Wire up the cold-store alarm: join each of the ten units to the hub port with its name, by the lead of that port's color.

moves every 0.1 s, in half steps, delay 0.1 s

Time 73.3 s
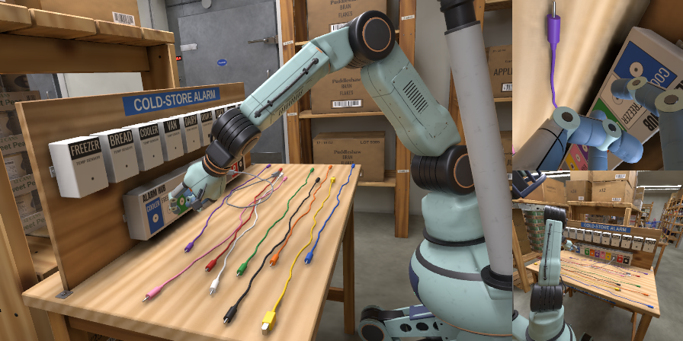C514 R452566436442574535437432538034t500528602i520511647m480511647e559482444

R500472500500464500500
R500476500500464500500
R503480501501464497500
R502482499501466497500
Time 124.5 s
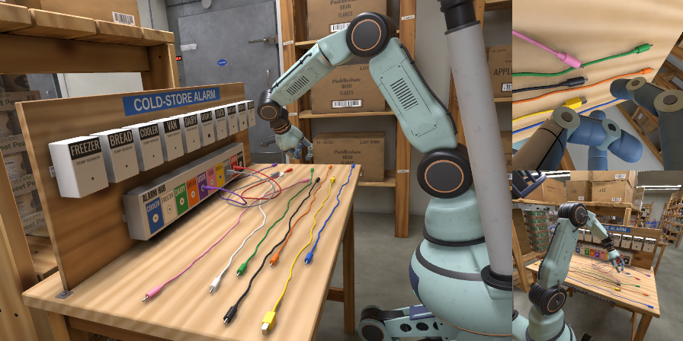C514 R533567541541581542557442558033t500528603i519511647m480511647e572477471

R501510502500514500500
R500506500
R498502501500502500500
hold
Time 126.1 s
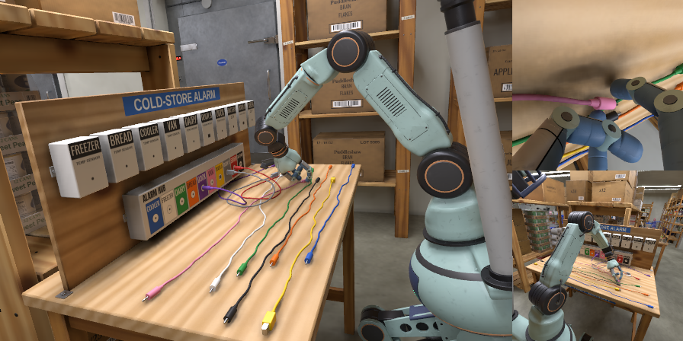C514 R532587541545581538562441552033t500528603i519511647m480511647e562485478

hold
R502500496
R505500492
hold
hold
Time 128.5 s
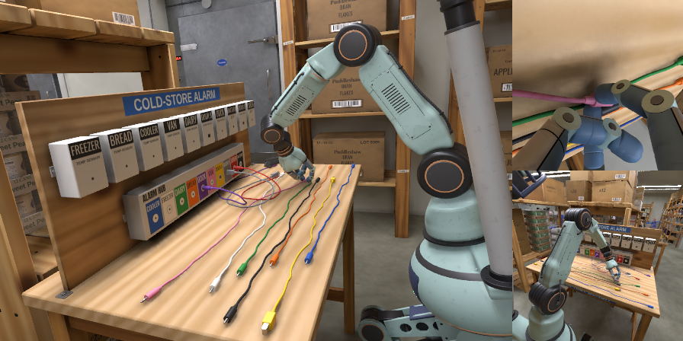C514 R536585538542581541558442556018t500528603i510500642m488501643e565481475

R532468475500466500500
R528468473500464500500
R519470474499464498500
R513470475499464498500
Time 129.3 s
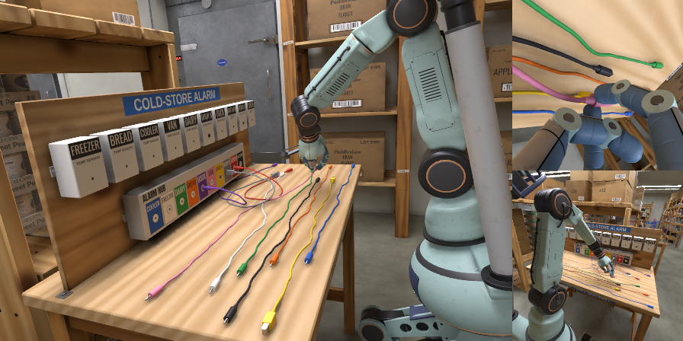C514 R543572527515581556521442579017t500528603i510500642m488501643e591468458

R479478478500462500500
R473480479500462500500
R468482480499464498500
R464484480498464501500
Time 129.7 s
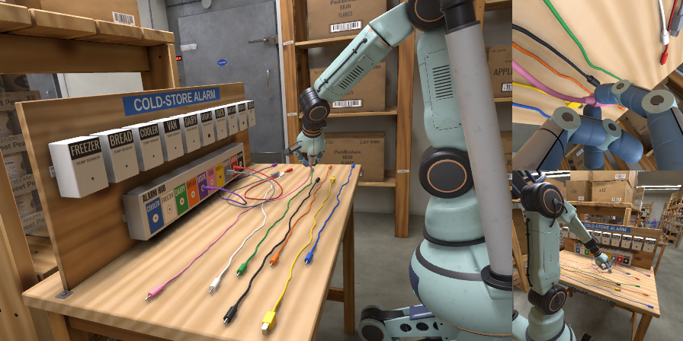C514 R537567523499581558498442581018t500528603i510500642m488501643e600466453

R458484482498462501500
R453486482500464500500
R447488484500464500500
R443492484498462501500
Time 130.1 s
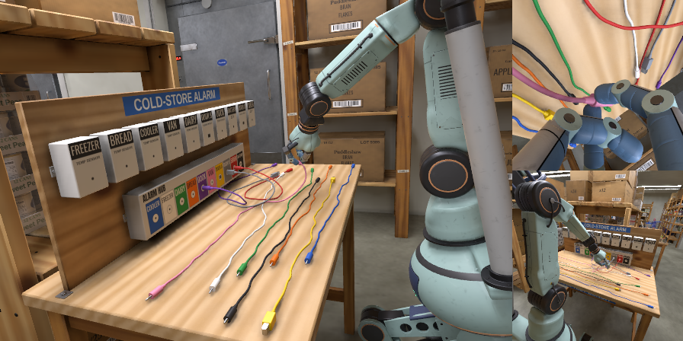C514 R527564518483581556476442578017t500528603i510500642m488501643e604466452

R444494486498462501500
R438494487498462501500
R433496488500464500500
R430498487501462502500
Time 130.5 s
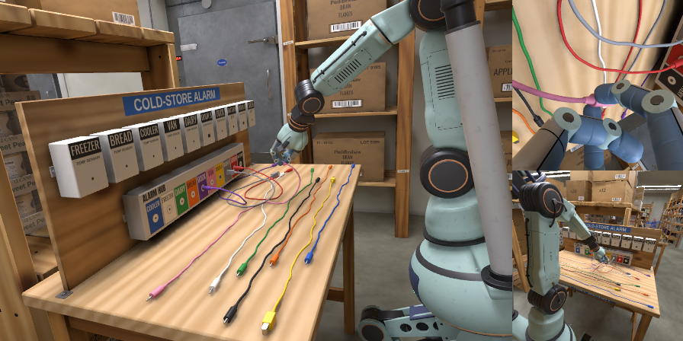C514 R514562515469582548455443568018t500528603i510500642m488501643e602466453

R430502490498462501500
R429504493498464501500
R429506493501466502500
R432506493501468502500
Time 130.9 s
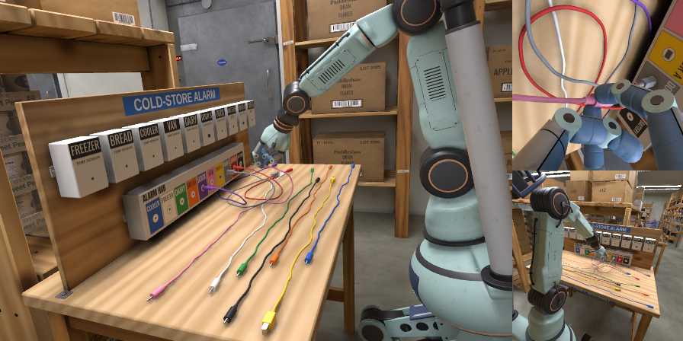C514 R498563513457582538438443554017t500528603i510500642m488501643e594467457

R435508494498468501500
R439508496498470501500
R446508496500474500500
R453508497501478502500
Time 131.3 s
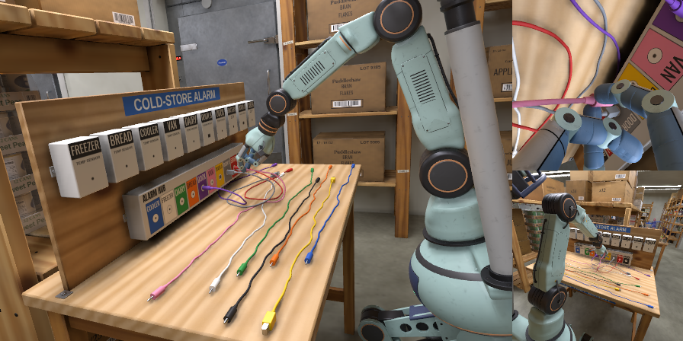C514 R483564511449582527428443539018t500528603i510500642m488501643e585470461

R461508498501482502500
R474506500500486500500
R487504499
hold
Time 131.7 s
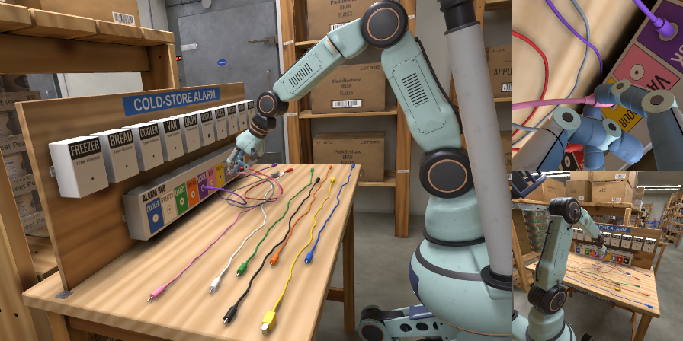C514 R476566511447582521424443530018t500528603i510500642m488501643e578473464

hold
hold
R491508496
R482516490501498502500
R473522484
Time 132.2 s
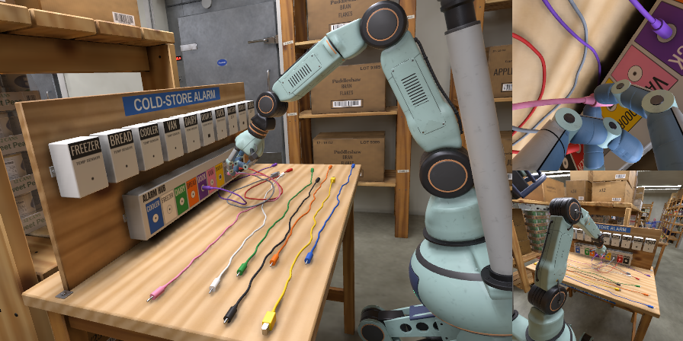C514 R475566510446582521424442529017t500528603i510500642m488501643e577473465

R470522483500498500500
R471518488500498500500
R475512494500496500500
R483506499
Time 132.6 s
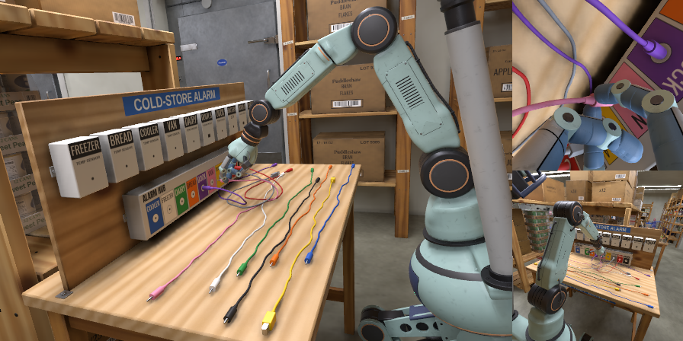C514 R469571507446582520423442528018t500528603i510500642m488501643e572476466

R486502504
R489500505
R489500505
R489500505
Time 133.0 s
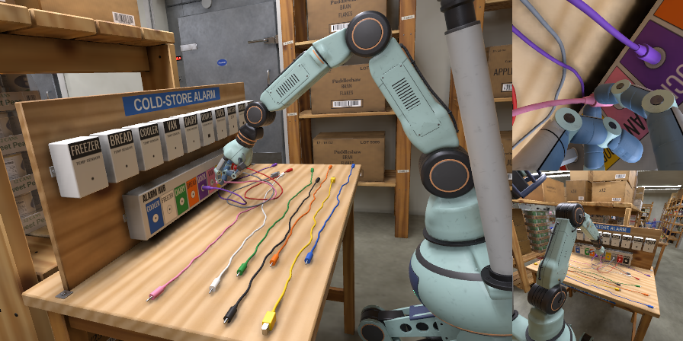C514 R466572508446582519423442527017t500528603i510500642m488501643e569477467

R490500504
R494500502
hold
hold
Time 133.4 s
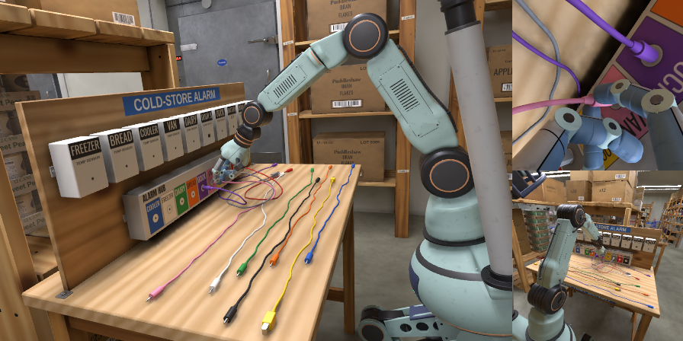C514 R464572508446582519423442527018t500528603i510499641m488500642e568478467

R494498502
R490498504
R486500504
R486502504
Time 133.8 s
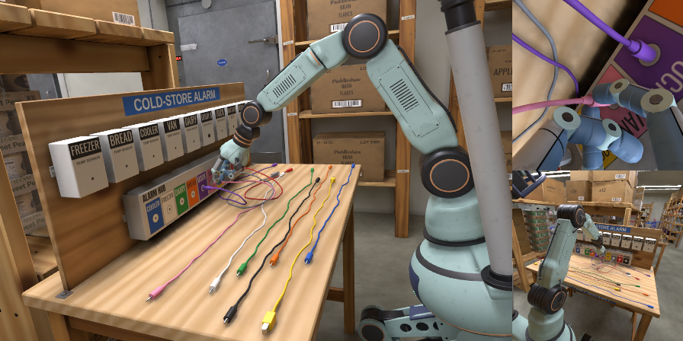C514 R463571509446582519423442527018t500528603i510498641m488499642e568478468

R490500504
hold
R503500501
R510500496
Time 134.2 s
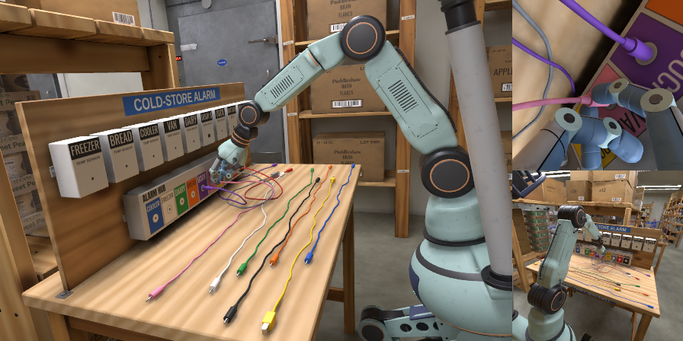C514 R462572509446582519423442527018t500528603i510497640m488497641e566479468

hold
R506500498
hold
hold
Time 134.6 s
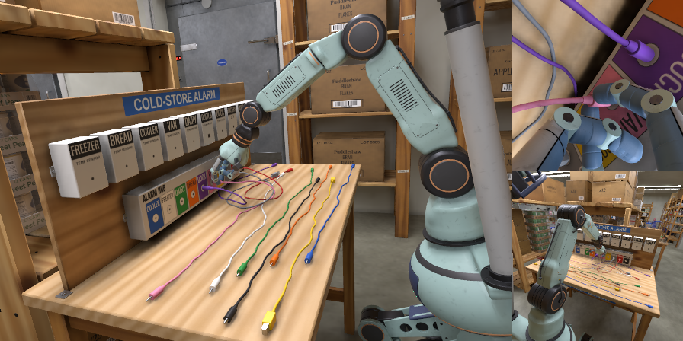C514 R463572509445582519423442527018t500528603i510498641m488499642e567478468

Ri495502496m507501495
Ri511507498m489507498
Ri511507498
Ri512506498m488506498
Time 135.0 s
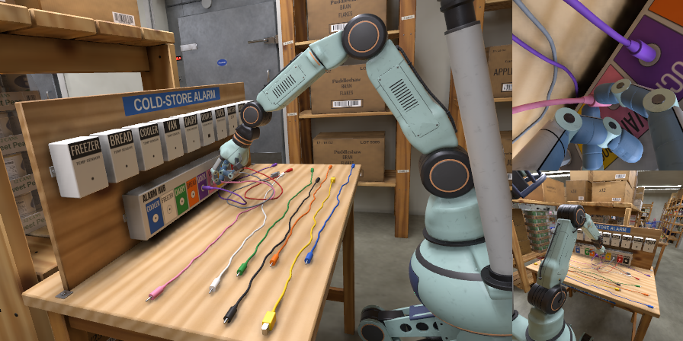C514 R463572509446582519423442527019t500528603i511500640m487500641e568478468

Ri511508504m490507503
Ri504506506m498506505
Ri498504506m503504506
Ri496502504m505502504
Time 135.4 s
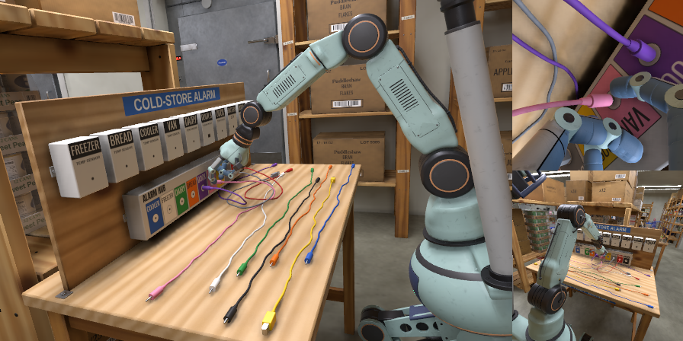C514 R463572509446582519423442527038t500528603i524509642m474509642e568478468

Rm504501502
hold
Ri499500501
Rm501500501
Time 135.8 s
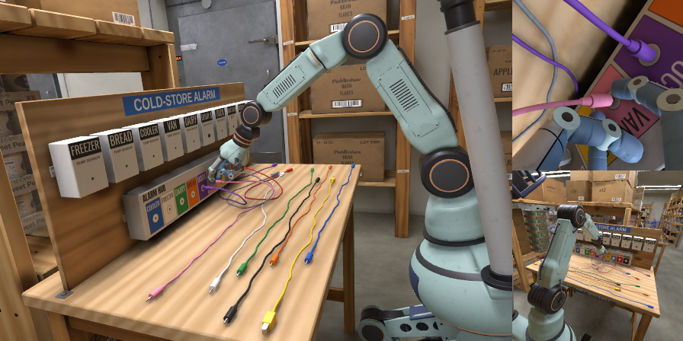C514 R463572509445582519423442527034t500528603i520511646m479511646e568478468

R502500499
R518504495500502500500
R533508493
R526506496
hold
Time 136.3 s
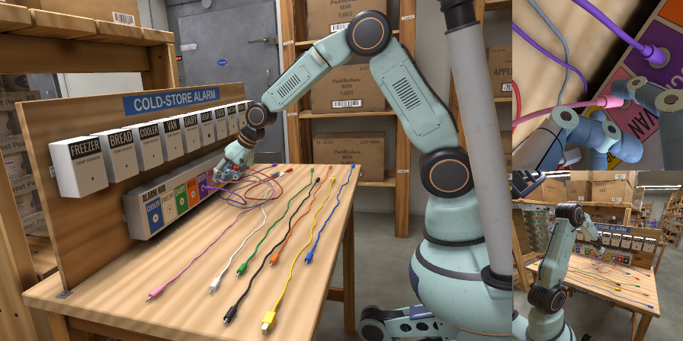C514 R468573508446581520423442528034t500528603i520511647m480511647e570477467

R500500500
Rt500500499
Ri497499500m503499500
Rt500500501i494497498m506497498
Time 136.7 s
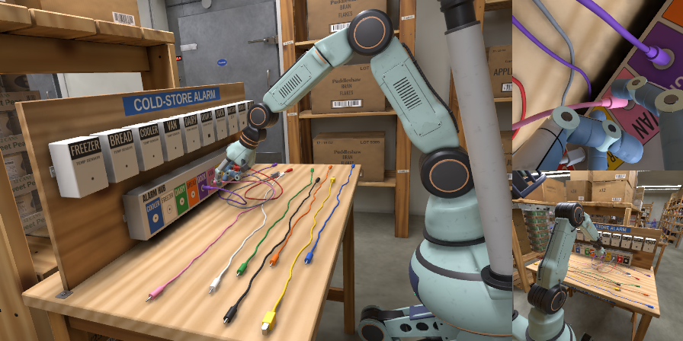C514 R468573508446582520423442528034t500528602i520511647m480511647e571476466

Rt500500501
Ri494497497m506497497
Ri494497497m506497497
Rt500500499i494497497m506497497
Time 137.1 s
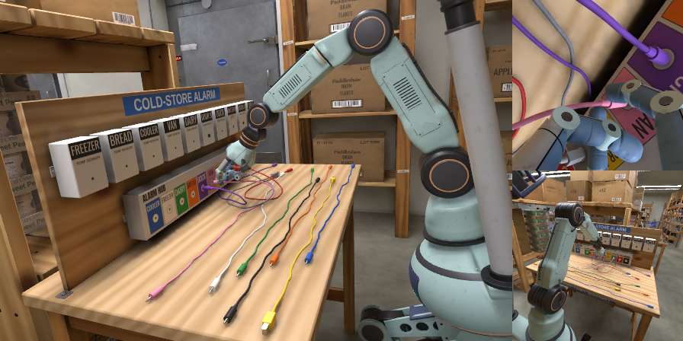C514 R468573508446582520423442528024t500528603i514508644m486508645e571476466

Ri495497497m505497497
Ri495497497m505497497
Rt500500499i495497497m505497497
Rt500499500i495497497m505497497
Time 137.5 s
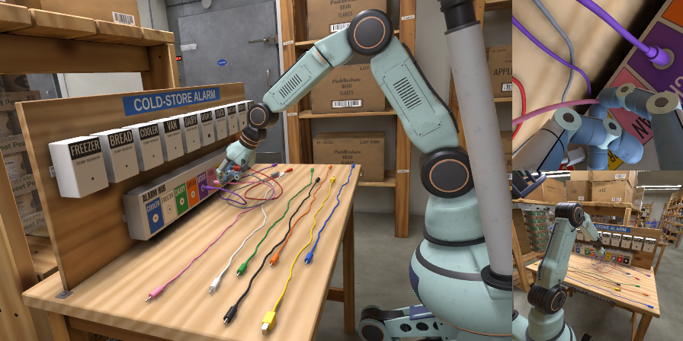C514 R468573508446582520423442528016t500528602i509505641m491505642e571476466

hold
Rt500499500
Ri495499497
R499500498t500500497
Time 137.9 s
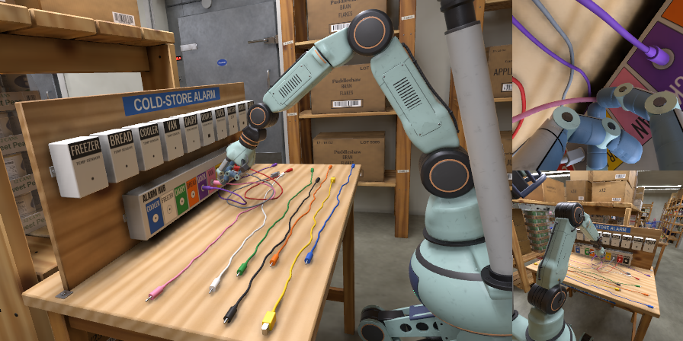C514 R468573508446582520423442528014t500527602i508503641m492504641e571476466

R491500501t500500498
R479498504i497500498
R471498506t500501501i497499499m504499498
R469498510
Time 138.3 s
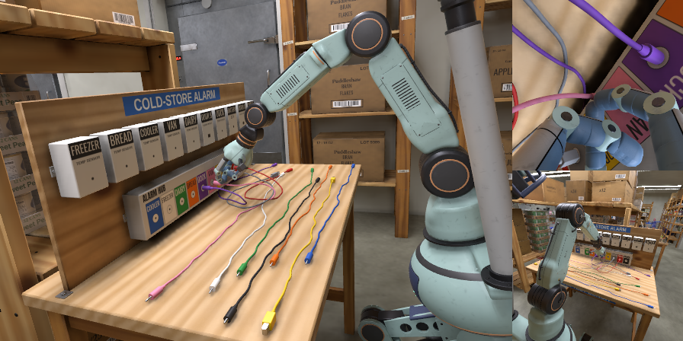C514 R466572508446582520423442528011t500527600i506501638m493499639e569477467

R461498513t500499498i498503501m502504500
R457498515t500499500i501505503m501508503
R473506510t500499499i499500499m503505501
R490510504t500500498m504502500
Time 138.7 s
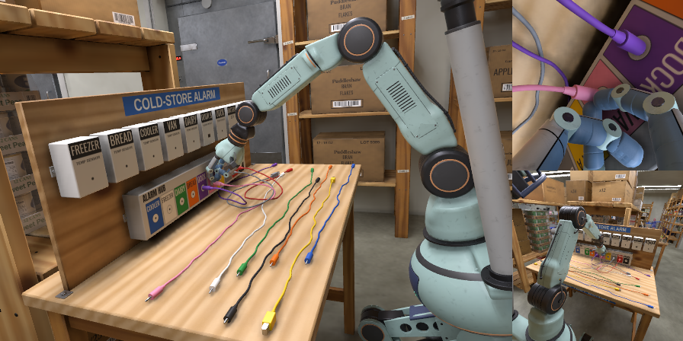C514 R459571510446582520423442528011t500527599i506501639m492499639e565480468

R508512497t500500498i497500499m504500499
R521512492500500500500m503499499
R530512488t500500501i497499499m503496498
R532510487t500500502i497499499m503494497
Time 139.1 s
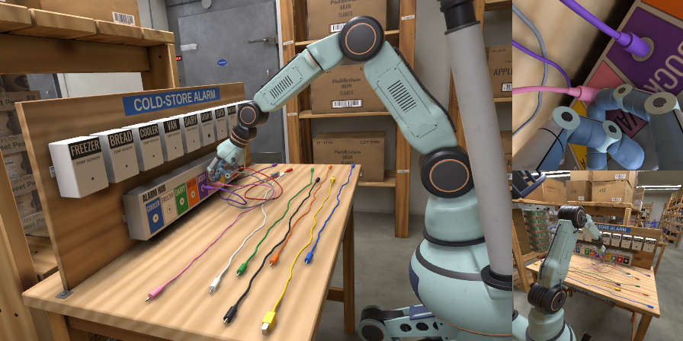C514 R462571509445581520424441527012t500527598i507503640m492502640e566479468

R521508492i498501499
hold
Rt500500498m503498498
Rt500499498
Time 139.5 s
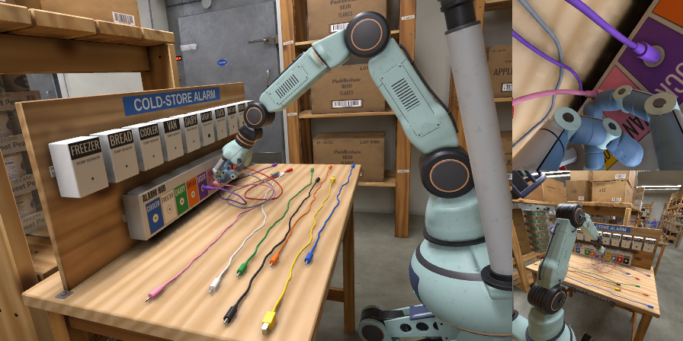C514 R465572508445581520424441528012t500527599i506504639m492499639e569477467

Ri497498500m496502502
Ri508504504m496502499
Ri508503504m496502500
Rt500501500i508503504m496502499
Rt500501501i508504504m497502500
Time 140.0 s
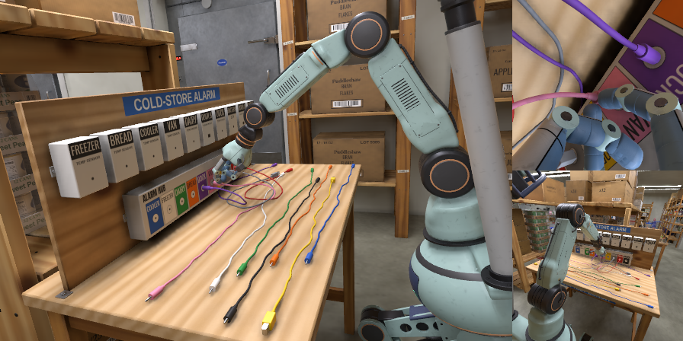C514 R465572508445581520424442528016t500526597i510506642m489501638e569477467

Ri508505503m497502499
Rt500501502i507504503m496503500
Ri504503502m494506504
Rt500499499m498505503
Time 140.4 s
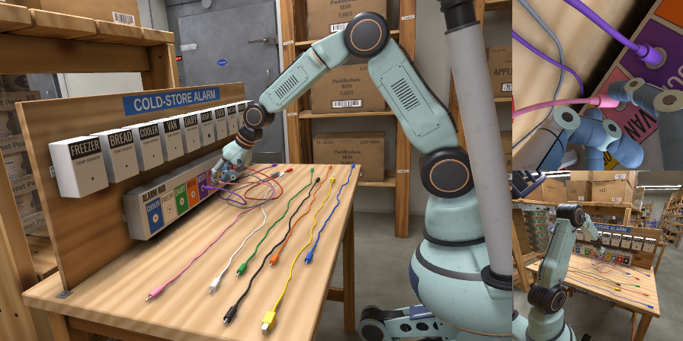C514 R465572508445581520423442528026t500527599i519510646m485503638e569477467

Rt500499499m501504502
Rm502502502
Rt500500499
Rm500501502
hold
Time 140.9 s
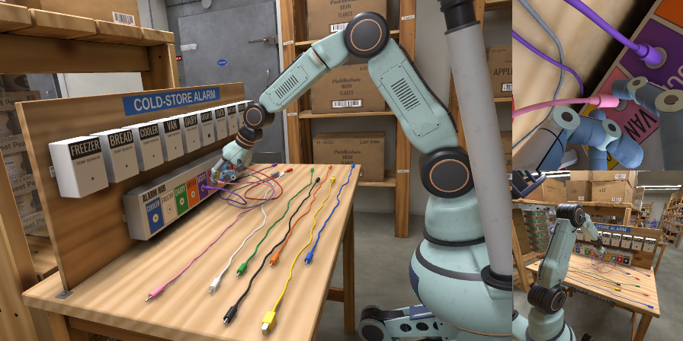C514 R465572508445581520423442528030t500527598i520512647m484509643e569477467

R508504497t500500501m499501502
R520508494
R518506495
Rt500501502m498501502
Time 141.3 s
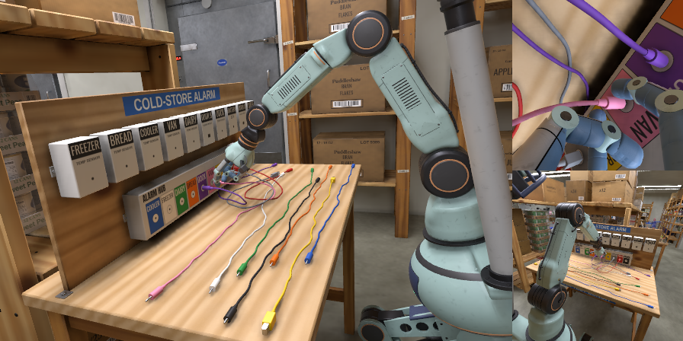C514 R468573507445581520424442528031t500527598i520512647m483510645e570477467

hold
Rt500501503m498501502
Ri497498500m503499500
Ri494497498m506497498
Rt500500501
Rt500500499i494497498m506497498
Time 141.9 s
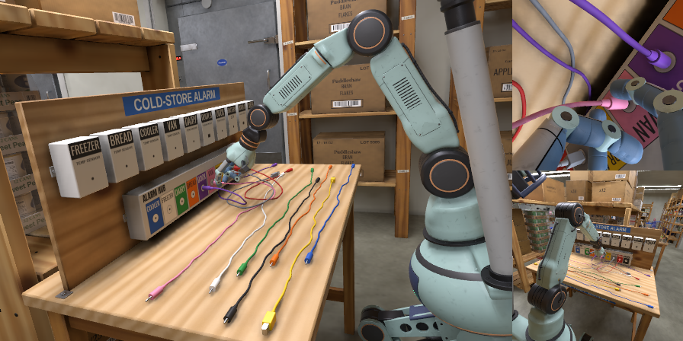C514 R468574507445581520423442528030t500528602i518510647m483510646e570476466

Ri494497497m506497497
Rt500500499i495497497m505497497
Rt500500501i495497497m505497497
Ri495497497m505497497
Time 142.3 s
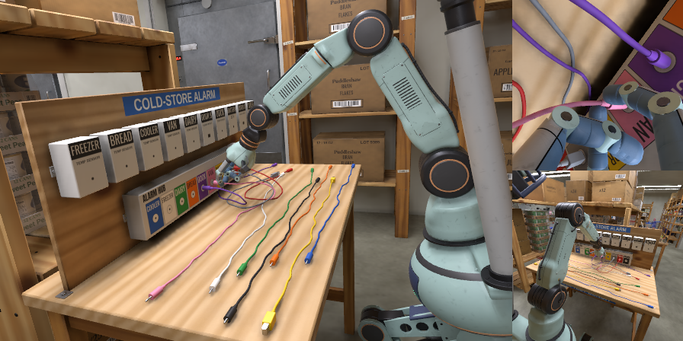C514 R468574507445581520423442528020t500528601i511507643m490506643e570477466

Ri495497497m505497497
Rt500499500i495497497m505497497
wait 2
Rt500499499
R500500500t500500498
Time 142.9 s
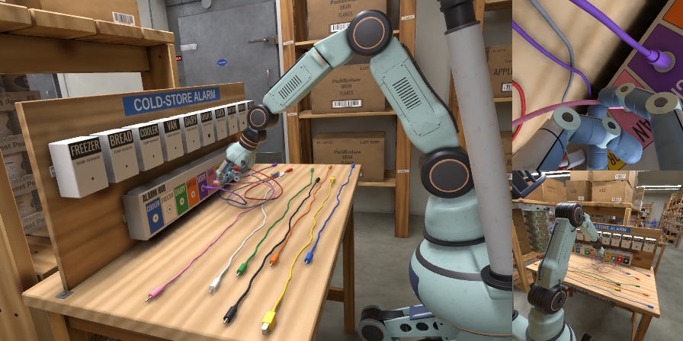C514 R468574507445581520424442528016t500527602i509505642m491504642e570477467

R492496503t500500497
R482494505t500501499
R470492509i496500498m505500498
R462494515t500501501i497502499m504503499
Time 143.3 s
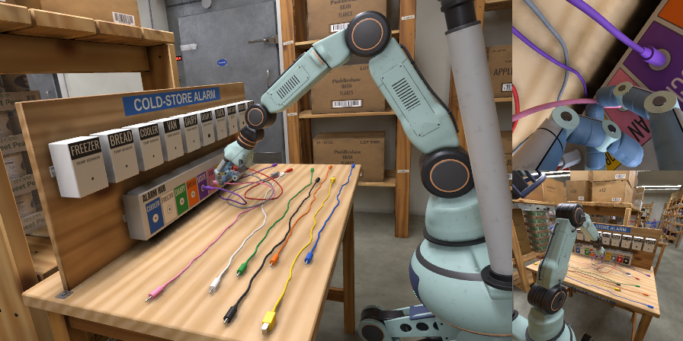C514 R466573508446582520423442528014t500528600i509501641m491501641e569477467

R454492517i498506501m502505501
R450492518
R457498515
Rt500499500
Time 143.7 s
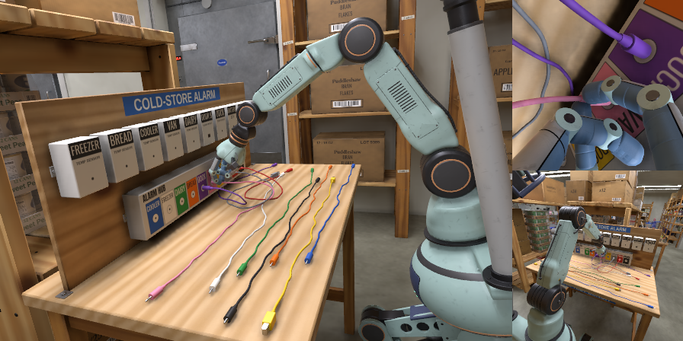C514 R461571510447582519422443528024t500528600i509487635m491487635e565480469

R486504504
R503506498t500499499
R517506494i499510504m501510504
R524506492
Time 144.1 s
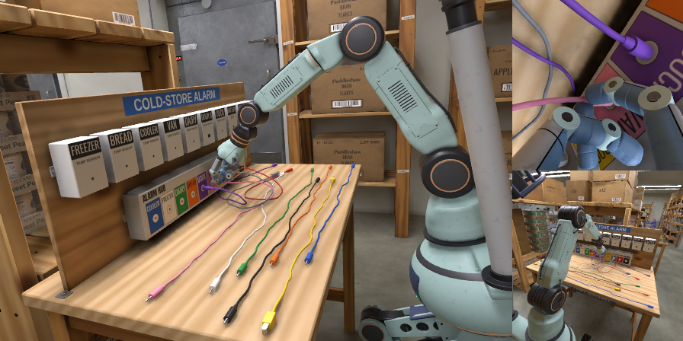C514 R462572509446582520423443528017t500527600i509494638m491493638e566479468

R517504494i498501499m503500499
Rt500500501
hold
Rt500500498i498502500m503501500
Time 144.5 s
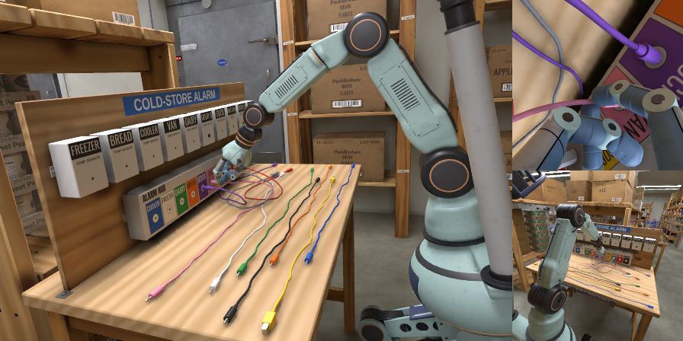C514 R465572508445581520424442528015t500527600i509498639m491497639e569477467

Rt500499499i505502503m495502503
Rt500499499i504502500m496502500
Rt500500499
Ri503504500m497504500
Ri506508504m495508504
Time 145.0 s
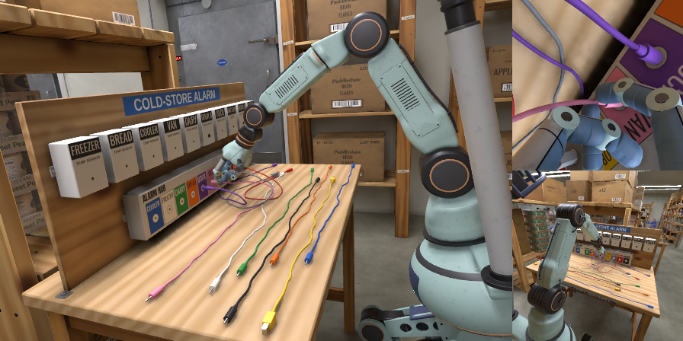C514 R465572508445581520423442528018t500527598i512500640m488499640e569477467

R500500500t500500501i505508504m495509504
Rt500500502i504507504m495508504
Rt500501502
Ri502503502m498503502
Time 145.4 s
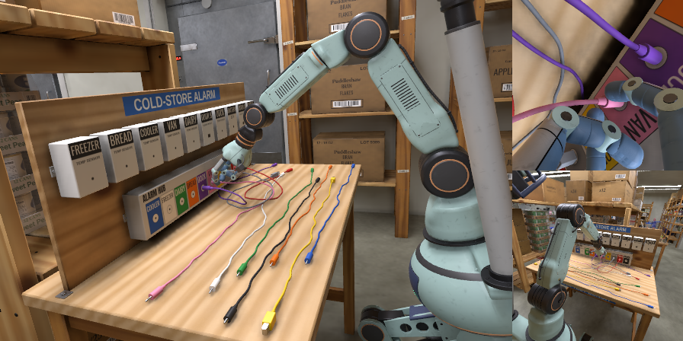C514 R465572508445581520423442528027t500527599i517508643m483508644e569477467

Rt500500498i502502502m498502502
Rt500499499
Ri501501502
Rt500499499
Rt500501502
R508484497t500502504
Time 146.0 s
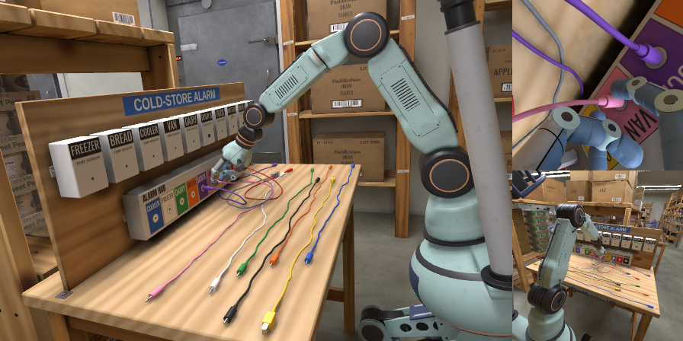C514 R465572508445581520423442528032t500527598i520511647m480511646e569477467

R517464494
R539458487500502500500
R563466479500506500500t500500501
R582472477497510499500
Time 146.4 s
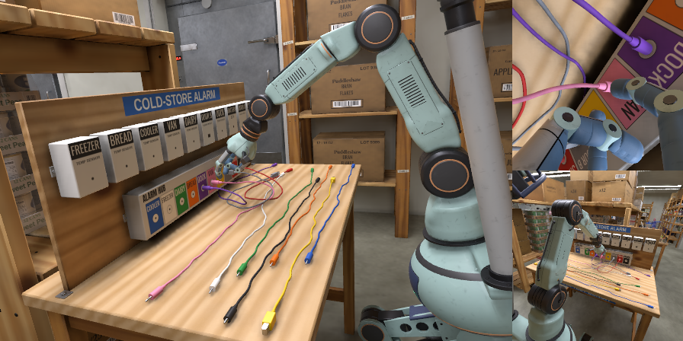C514 R471566506445581521424442529033t500529602i520511647m480511646e574474465

R593478479496516498500
R600484489497520495500
R602486497497524495500
R597492515497526495500
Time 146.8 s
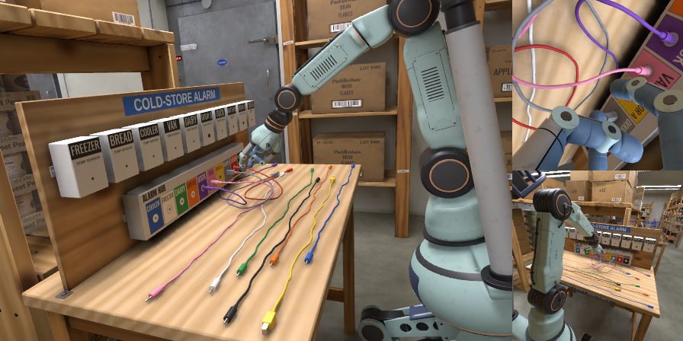C514 R492561503449582526428443539033t500529603i520511647m480511646e592468458

R592498534497530495500
R579508554494532494500
R569516572494534494500
R549524585496536493500
